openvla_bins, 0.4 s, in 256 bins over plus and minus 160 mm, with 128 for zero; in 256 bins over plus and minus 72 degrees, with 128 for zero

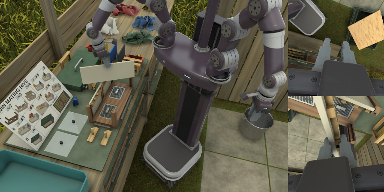R -209 -181 1340, 23 67 71, -25 -66 71, 19. L 492 88 1057, -2 69 73, -11 72 -68, 24. Base. Camera 1151, 3 -68 -73

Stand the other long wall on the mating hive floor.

159 153 106 129 89 85 0 128 128 128 128 128 128 65 128 128 128
